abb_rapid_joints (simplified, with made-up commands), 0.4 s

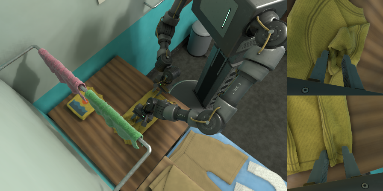R joints 26 0 -67 83 -42 -89 79, 408 34 788, 38 -8 -92, 42 -87 26, 26. L joints 49 28 -86 79 -27 -41 150, 599 160 797, 52 -15 -84, 53 -72 45, 26. Torso joints 860. Base. Camera 679 561 1882, -15 -43 -89, -93 37 -2
T_ROB_R: MoveAbsJ [25.6,-0.2,-67.1,83.3,-41.9,-88.8,79.5], v10, fine, tool0;
T_ROB_R: g_MoveTo 26.0;
T_ROB_L: MoveAbsJ [49.3,27.7,-85.5,79.1,-26.6,-40.5,150.1], v10, fine, tool0;
T_ROB_L: g_MoveTo 26.3;
Set_torso [860.3];
Set_base [0.0,0.0,0.0];

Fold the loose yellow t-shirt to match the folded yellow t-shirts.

T_ROB_R: MoveAbsJ [24.9,-0.5,-65.9,84.0,-42.1,-88.6,79.0], v20, fine, tool0;
T_ROB_L: MoveAbsJ [49.7,27.8,-84.7,79.4,-29.4,-41.9,151.1], v20, fine, tool0;
